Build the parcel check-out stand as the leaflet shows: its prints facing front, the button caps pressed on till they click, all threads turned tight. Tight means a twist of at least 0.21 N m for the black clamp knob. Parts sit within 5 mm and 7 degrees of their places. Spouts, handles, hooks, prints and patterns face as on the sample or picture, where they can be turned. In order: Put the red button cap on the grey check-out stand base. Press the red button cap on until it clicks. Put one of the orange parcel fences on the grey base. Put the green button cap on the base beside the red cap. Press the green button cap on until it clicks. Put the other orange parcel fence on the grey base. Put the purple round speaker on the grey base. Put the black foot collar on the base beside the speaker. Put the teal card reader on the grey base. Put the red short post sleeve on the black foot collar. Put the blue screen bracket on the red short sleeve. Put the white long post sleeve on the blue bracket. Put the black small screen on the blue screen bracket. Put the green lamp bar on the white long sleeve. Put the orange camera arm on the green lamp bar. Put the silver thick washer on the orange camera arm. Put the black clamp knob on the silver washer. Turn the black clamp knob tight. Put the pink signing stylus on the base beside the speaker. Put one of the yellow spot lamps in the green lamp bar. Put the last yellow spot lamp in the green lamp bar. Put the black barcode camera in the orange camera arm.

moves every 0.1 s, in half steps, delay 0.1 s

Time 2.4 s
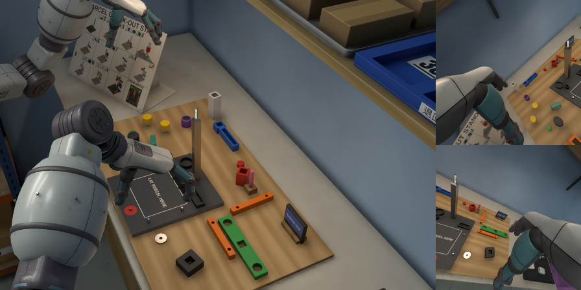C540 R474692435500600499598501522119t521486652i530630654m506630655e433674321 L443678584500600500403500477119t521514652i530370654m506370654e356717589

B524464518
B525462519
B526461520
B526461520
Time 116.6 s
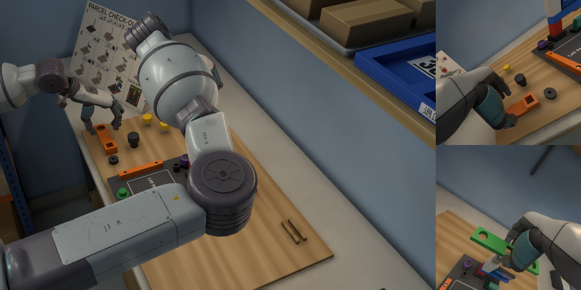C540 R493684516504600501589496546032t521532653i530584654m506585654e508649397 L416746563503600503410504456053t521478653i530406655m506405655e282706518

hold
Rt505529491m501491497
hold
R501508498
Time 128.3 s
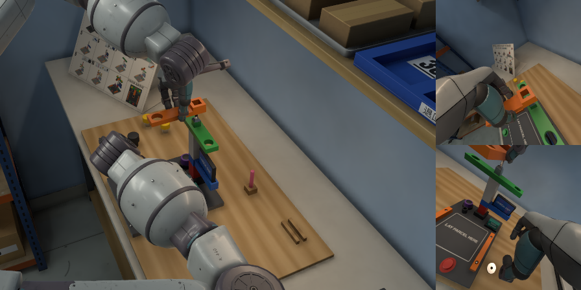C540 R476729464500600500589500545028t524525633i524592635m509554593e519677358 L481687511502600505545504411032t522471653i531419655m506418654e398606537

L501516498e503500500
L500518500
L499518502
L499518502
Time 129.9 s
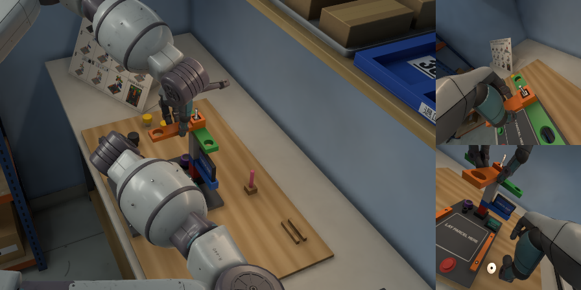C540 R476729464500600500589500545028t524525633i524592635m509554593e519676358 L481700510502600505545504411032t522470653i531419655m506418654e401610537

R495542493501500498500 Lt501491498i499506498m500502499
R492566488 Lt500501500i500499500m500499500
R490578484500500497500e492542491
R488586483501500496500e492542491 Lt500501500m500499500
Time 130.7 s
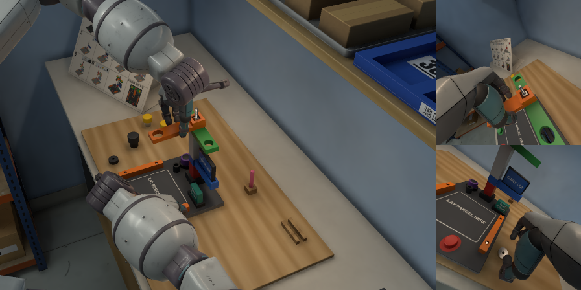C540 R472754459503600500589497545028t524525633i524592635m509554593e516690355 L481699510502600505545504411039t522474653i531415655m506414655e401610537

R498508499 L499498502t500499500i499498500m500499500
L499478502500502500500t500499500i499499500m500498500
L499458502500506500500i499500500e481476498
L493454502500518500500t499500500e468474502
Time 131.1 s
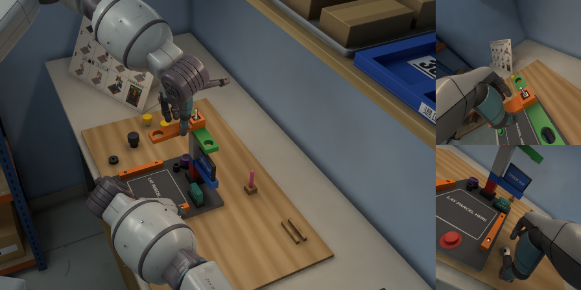C540 R472756459503600501589497545028t524525633i524592635m509554593e515692355 L481696511502600505544504410046t522476653i530410655m506410655e401610537

L489464504500530500500e456484511
L478468511500538500500e442494518
L469468519500540500500e426496523
L462468526500538500500e413500526
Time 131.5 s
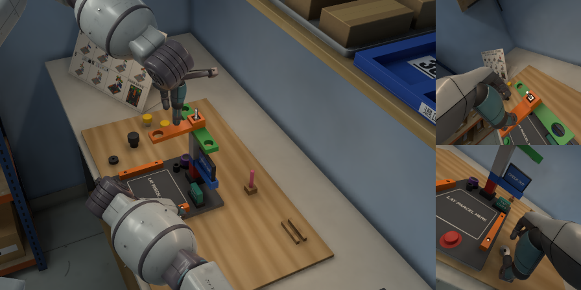C540 R472756459503600501589497545028t524525633i524592635m509554593e515692355 L479689512502600505526504404047t521476653i530408655m506408655e391606539

L455470531500538500500e400510530
L453474534500540500500e393534535
L454482535500540500500e396560538
L457500538499538502500e399576537
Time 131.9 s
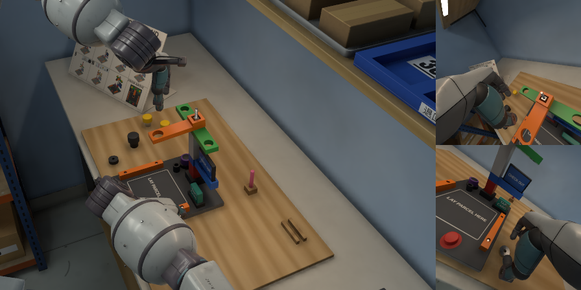C540 R472756459503600501589497545028t524525633i524592635m509554593e515692355 L468682519503600504493504400047t521476653i530408655m506408655e371608546

L457512538500538500500e398586532
L451526533500538500500e392586524
L444540529500538500500e385594516
L436552526500538500500e377604507
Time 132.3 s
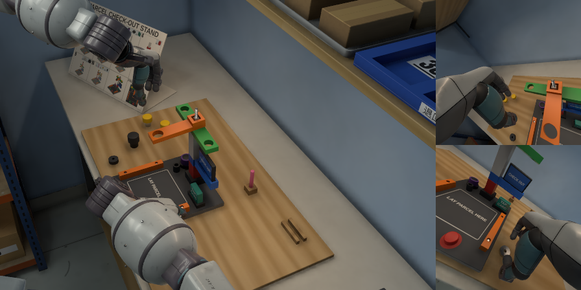C540 R472756459503600501589497545028t524525633i524592635m509554593e515692355 L458686526503600503465504406047t521476653i530408655m506408655e348626552

L430564524500538500500
L430574521500538500500
L432580518500540500500
L438584514500540500500
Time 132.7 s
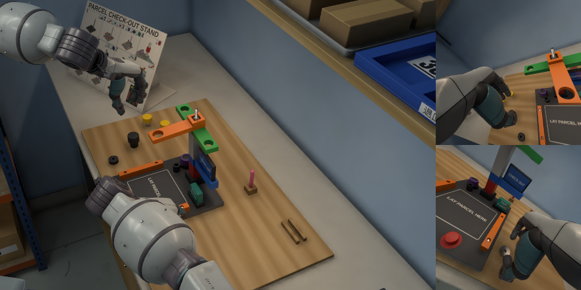C540 R472756459503600501589497545028t524525633i524592635m509554593e515692355 L444700531503600503440505420047t521476653i530408655m506408655e322647551

L444586512498538499500
L453590511498538499500
L463592511500538500500e419554454
L470594512500538500500
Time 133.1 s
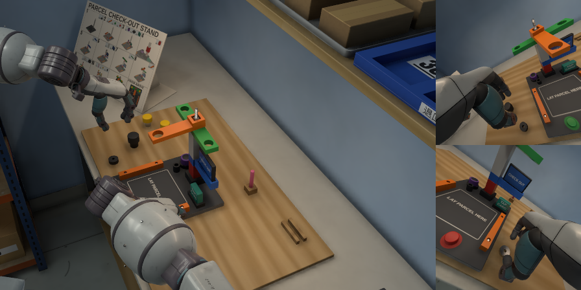C540 R472756459503600501589497545028t524525633i524592635m509554593e515692355 L432719533504600503419505441047t521476653i530408655m506408655e298663542

L478596511498540499500
L483598509498538499500
L485594509498536499500e486502489
L491576508498528499500e498494499
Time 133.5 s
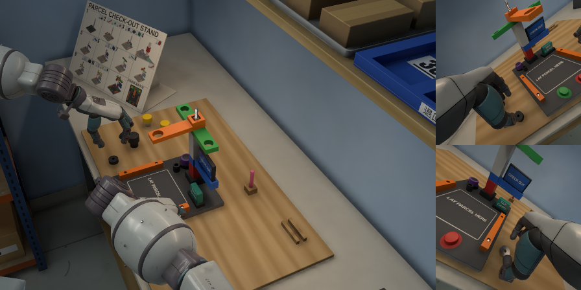C540 R472756459503600501589497545028t524525633i524592635m509554593e516692355 L428739535504600502406505467047t521476653i530408655m506408655e288668535

L495554506500520500500e509484507
L496532502500512500500e508486506
hold
L502498501
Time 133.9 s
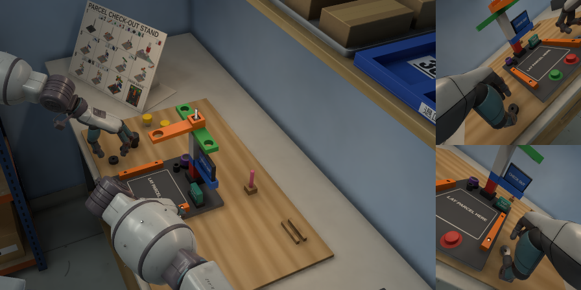C540 R472756459503600501589497545028t524525633i524592635m509554593e515692355 L426749536505600502402505480047t521476653i530408655m506408655e288666536

hold
R500502500
R500516500
R500528500t500501500i500499500
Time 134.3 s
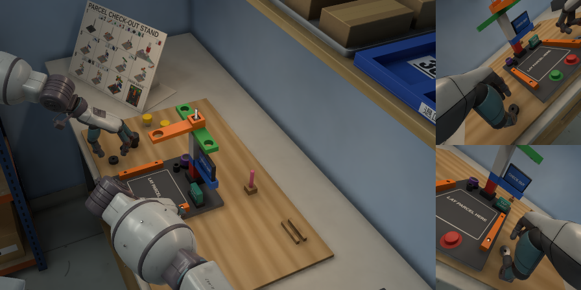C540 R472757459503600501589497545028t524525633i524592635m509554593e515692355 L427749536505600502402505480047t521476653i530408655m506408655e288666536

R500532500t500502500
R500528500t500503500i500497500m500500499e497508498
R498518499t500501500i500499500m500500501
hold
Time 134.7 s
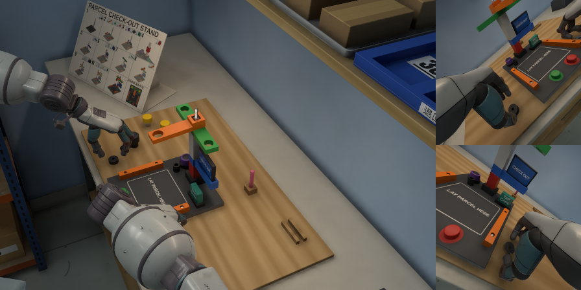C540 R472763459503600501589497545026t524527633i525591635m509554592e514695354 L427749536505600502402505480047t521476653i530408655m506408655e288666536

Rt501505500i501495499m500500499
Rt501510498i501490497m500499496
Rt501514497i502487496
Rt501512497i502489497m500500496
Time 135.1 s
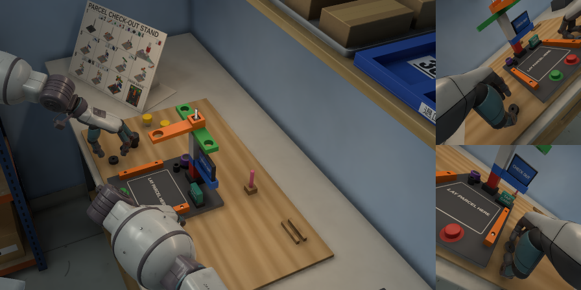C540 R472763459503600501589497545016t525533632i526584633m509554591e514695354 L427749536505600502402505480047t521476653i530408655m506408655e288665536

Rt501509498i501492498m500500496
Rm500500496
Rt501510497i502490497m500500496
R500500500t501511497i502489497m500500496
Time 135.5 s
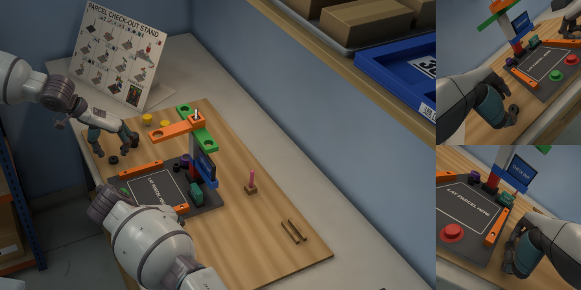C540 R472763459503600501589497545011t525537632i526582633m509554586e514695354 L427749536505600502402505480047t521476653i530408655m506408655e288666536

R500494500i502488496m500500496
R500486500t501512496i502488496m500500496
R500480500t501513495i502487495
R500476500m500501498
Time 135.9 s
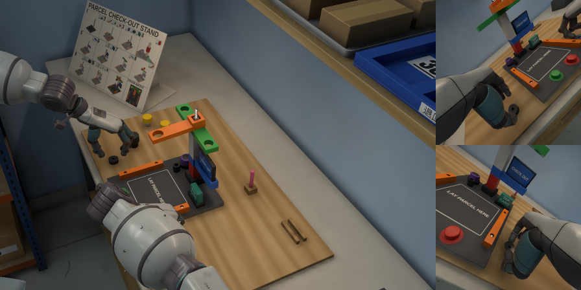C540 R472761459503600501589497545010t525537633i527581635m509554581e515695354 L427749536505600502402505480047t521476653i530408655m506408655e288666536

R502468504
R506456512i502487494m500502499e507472511
R511436524e509458520
R518418535e510452526
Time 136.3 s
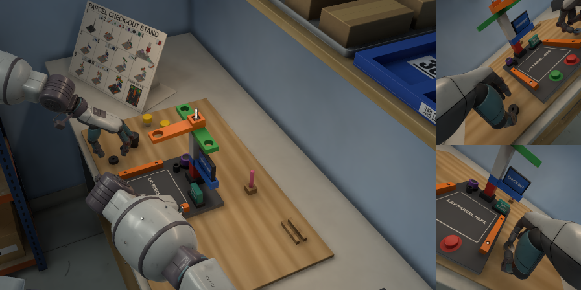C540 R473753461503600501589497545011t525537633i527581635m509556579e515691355 L427749536505600502402505480047t521476653i530408655m506408655e288665536

R522410543e508450532
R523408549e507448536
R522408553e505446539
R522410556e502448542
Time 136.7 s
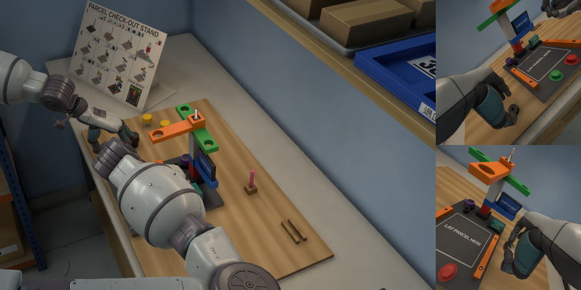C540 R477733470503600501589497545011t525537633i527581635m509556579e517680362 L427749536505600502402505480047t521476653i530408655m506408655e288665536

R522408556e500448541
R522410553e497448539
R523408551e497446536
R524406547e494444536
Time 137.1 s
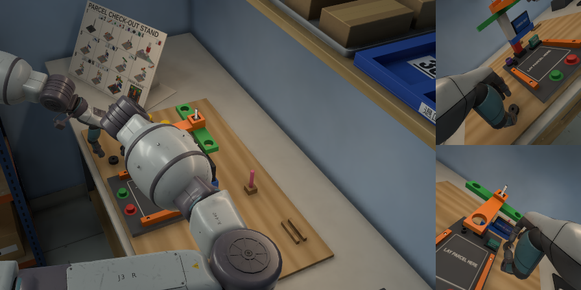C540 R482714482503600501589497545011t525537633i527581635m509556579e517669371 L427749537505600502402505480047t521476653i530408655m506408655e288666536

R524410550e493448535
R526408554e490434535
R526422564e486416540
R527432575501500498500e481424546
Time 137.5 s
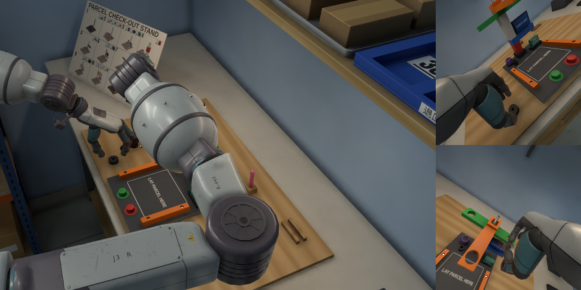C540 R488694493503600500589497545011t525537633i527581635m509556579e516656378 L427749536505600502402505480047t521476653i530408655m506408655e288665536

R527450585e475454557
R525470591
R518500571
R511524537
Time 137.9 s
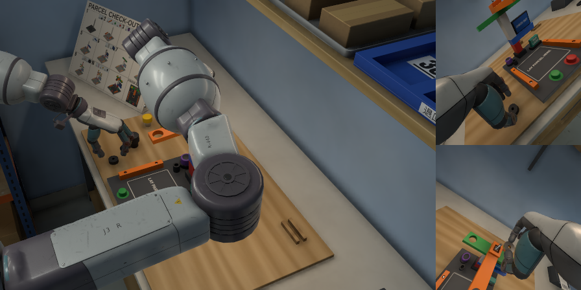C540 R493685511503600500589497545011t525537633i527581635m509556579e511645391 L426749536505600502402505480047t521476653i530408655m506408655e288665536

R504528511
hold
R500502497
hold
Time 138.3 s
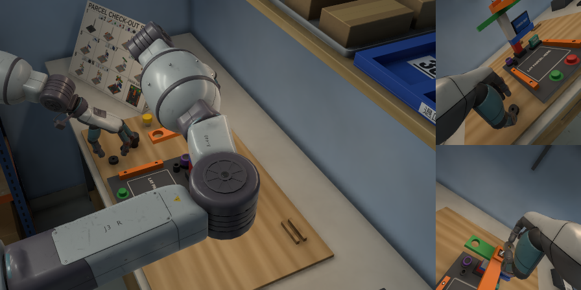C540 R494689514503600501589497545011t525537633i527581635m509556579e509647394 L427749536505600502402505480047t521476653i530408655m506408655e288665536

hold
hold
hold
R501504498503500502500
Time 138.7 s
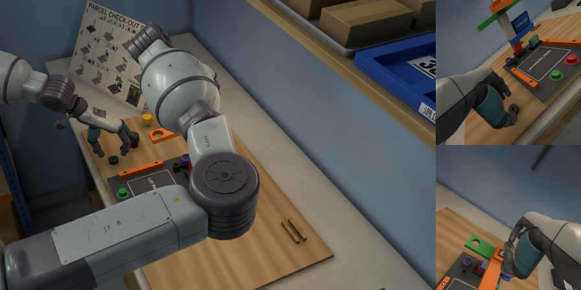C540 R494689514504600501589496545011t525537633i527581635m509556579e509647394 L427749537505600502402505480047t521476653i530408655m506408655e288665536

R501510498505500504500
R503512500
R500512500
R499512502
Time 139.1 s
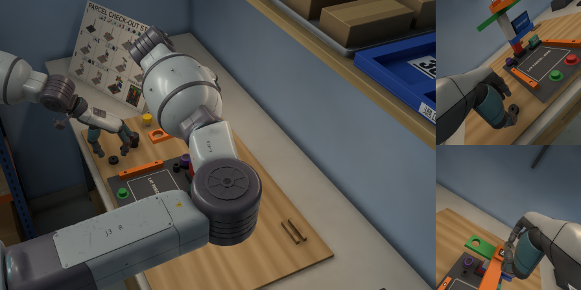C540 R494691514502600503589497545011t525537633i527581635m509556579e510649393 L427749536505600502402505480047t521476653i530408655m506408655e288665536

R499514502
R499514502
R500510500
R500510500
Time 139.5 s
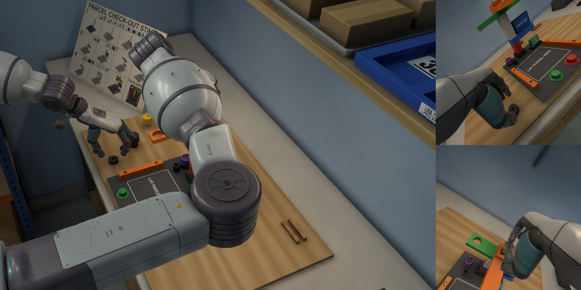C540 R494694514502600503589497545011t525537633i527581635m509556579e510651393 L427749536505600502402505480047t521476653i530408655m506408655e288665536

R500512500e501500498
R500512500
R500510500
R500512500
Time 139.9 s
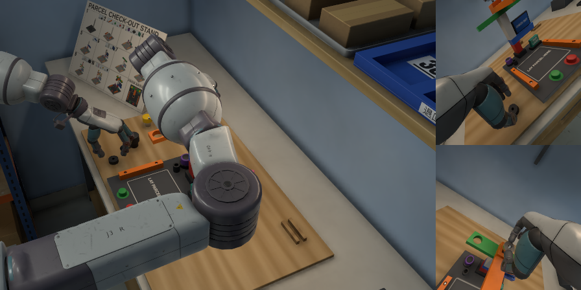C540 R494696514502600503589497545011t525537633i527581635m509556579e510652393 L427749536505600502402505480047t521476653i530408655m506408655e288666536

R500512500
R500512500
R500512500
hold
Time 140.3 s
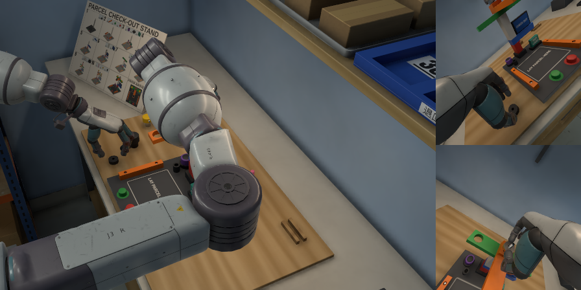C540 R494698514502600503589497545011t525537633i527581635m509556579e510653393 L427749536505600502402505480047t521476653i530408655m506408655e288666536

R500504500
hold
hold
Rt501511496i501488495 L500516500e508490506
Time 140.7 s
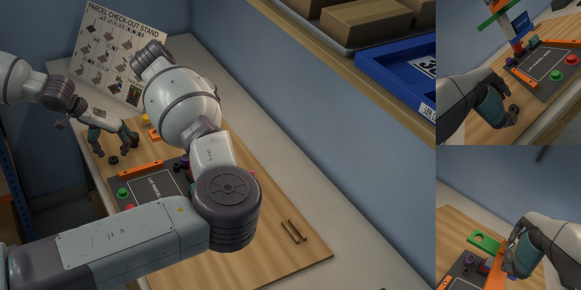C540 R494699514502600503589497545011t525537633i527581635m509556579e510654393 L427749536505600502402505480047t521476653i530408655m506408655e288666536

Rt500505499i500495498 L500532500t500497500i500502500m500502500e516482512
Rt500499500i501500500 L500538500t500494500i500506500m500506500e520482513
Ri501501500 L500532500e516486512
Rt500499500 L500516500t500495500i500506500m500506500
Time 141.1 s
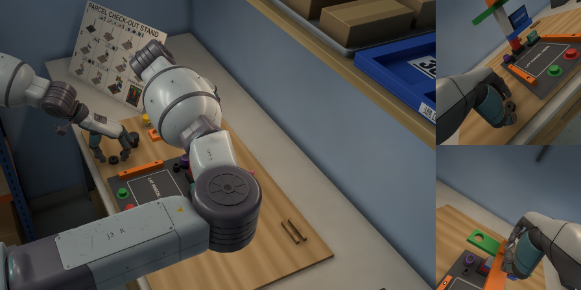C540 R494699514502600503589497545012t525536633i527581635m509556579e510654393 L427755536505600501402505480040t521472653i530411655m506412655e291663538

Rt500499500i499502500 Lt500495500i500506500m500506500
Rt500497500i499503500 L502500501i500506500m500506500
Rt500493502i499507500m500499503 Lt500495500i500506500m500506500
Rt500491501i499507500m500499507 Lt500495500i500506500m500506500
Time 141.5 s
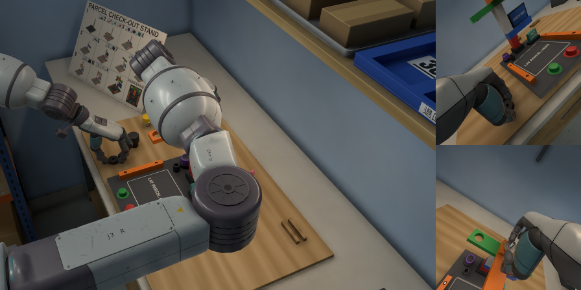C540 R494699514502600503589497545016t525534633i526584635m509556579e510654393 L427756536505600502402505480028t521467654i529419655m506419655e292662539

R502498497t500494500m500500507 Lt500495500i500506500m500506500
R508484483m500500508 Lt500500499i500506499m500500499
R515470466t500504499i500498500m500499508 Lt500495499i500503499m500502499
R519470441499500502500t499506499i500495500e522480443 Lt500489497i500505498m500503498
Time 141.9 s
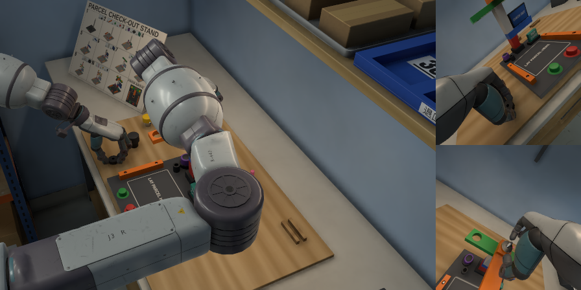C540 R495697512502600503589497545025t525527634i525590635m509555588e511653391 L427756537505600502402505480024t522467654i530424655m506422655e292662539

R519480421496500502500e526484429 Lt501485497i500505498m500505499
R514500409496500502500t500503500i501495500e527498422 Lt501488497
R505524407496500502500i500496500e525516420
R496546412496500502500e521526425 Lm500505498
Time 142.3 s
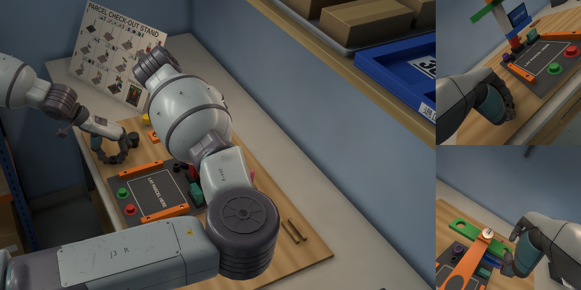C540 R498695495501600501589498545016t524533633i526584635m509554593e516651377 L427756536505600502402505480022t522465653i530423655m506422655e292661539

R488560422t500502500i500499500e517532434 Lt500490498
R484568431496500502500t500500499i500498499
R483564441t500499500i500500501
R486552456t500499500i500499500
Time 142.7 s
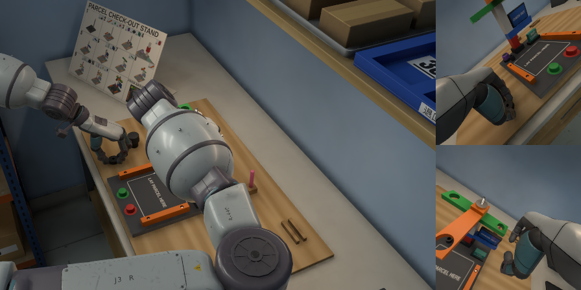C540 R495707478501600500589500545014t524534633i526582635m509554593e520658363 L427756536505600502402505480022t522465654i530423654m506422655e292662539

R491536473t500501500i500501500
R496518486
R498506496t500501500
hold
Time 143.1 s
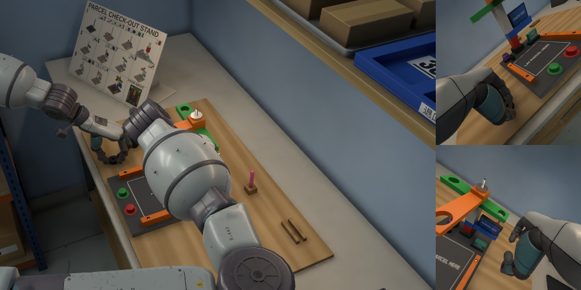C540 R494714473500600500589500545014t524534633i526582635m509554593e520663357 L427756536505600502402505480022t522465654i530423654m506422655e292662539

hold
Rt500499502i499501503
Rt500493509i497511512
Rt501480518i496528519
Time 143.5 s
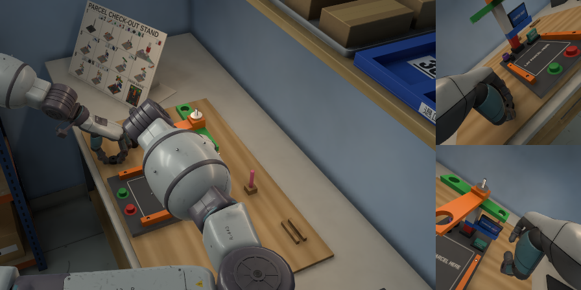C540 R494714473500600499589500545015t524533634i525583637m509554593e520663357 L427756537505600502402505480022t522465654i530423654m506422655e292662539

Rt500465518i497539514
Rt498461510i499533505
Rt498474502i500516500
Rt497486498
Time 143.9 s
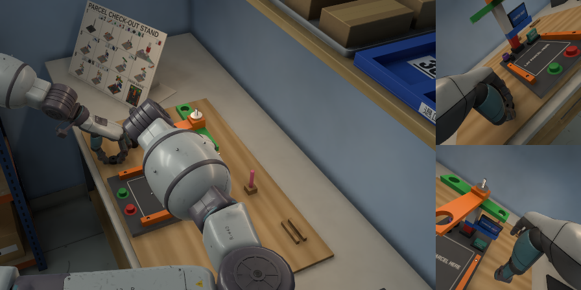C540 R494714473500600499589500545074t523495654i521625654m509554593e520663357 L427756537505600502402505480022t522465654i530423654m506422655e292662539

Ri500503499
Rt499497499
hold
Ri500503499
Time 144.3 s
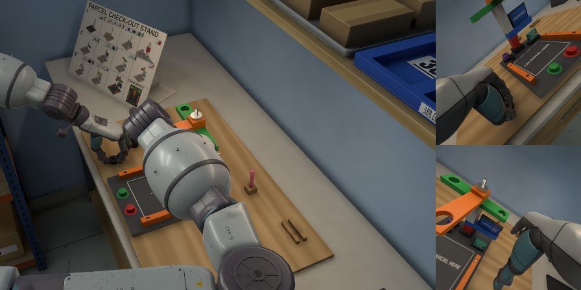C540 R494714473500600499589500545083t521486652i521626654m509554593e520663357 L427756537505600502402505480022t522465654i530423654m506422655e292662539

hold
hold
hold
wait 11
R512502502496492499500t500507502i500498501 L501476498
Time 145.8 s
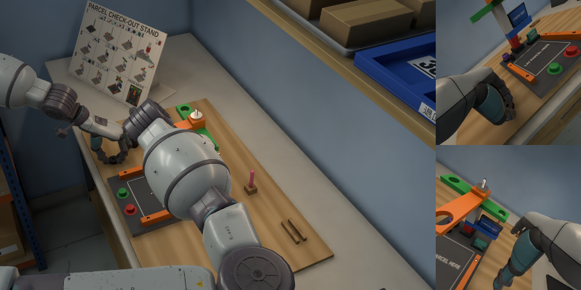C540 R494714473500600499589500545084t521486652i521628653m509554593e520663357 L427756537505600502402505480022t522465654i530423654m506422655e292662539

R524504501492484497500t500511501i500494501e503486487 L504448498
R540504501492476494500t500513501i500491501e503482477 L510420497
R552506503491470493500t500512500i500490500e504484473 L518402494
R562510503489468491500t500511500i500490500e504488473 L530396491
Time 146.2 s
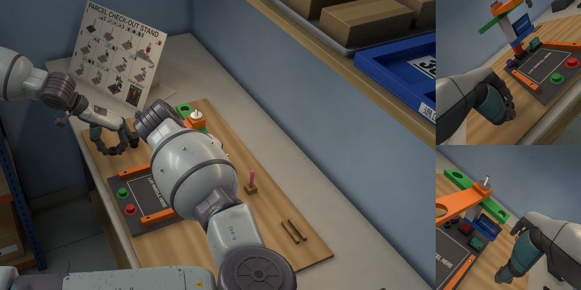C540 R500715473504600494582500557068t522498653i521619655m509554593e521661355 L428744536505600502402506480022t522465654i530423654m506422655e289661537

R567514505489466491500t500511500i500490500e503490474 L541400487t500488497
R565514508490466490500t500511500i500490500 L552402485t500487497i500507498m500505498
R558514508492466488500t500511500i500489500 L558406485t500485496m500506498
R547514509493466487500t500511500i500489500 L563412481
